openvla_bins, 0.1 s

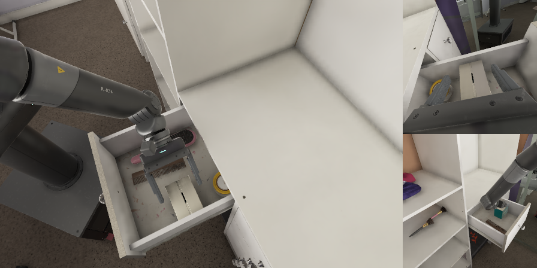R -55 139 579, 39 92 8, -90 40 -16, 94. Camera 1336, -5 -47 -88

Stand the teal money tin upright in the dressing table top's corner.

130 133 135 128 128 128 217
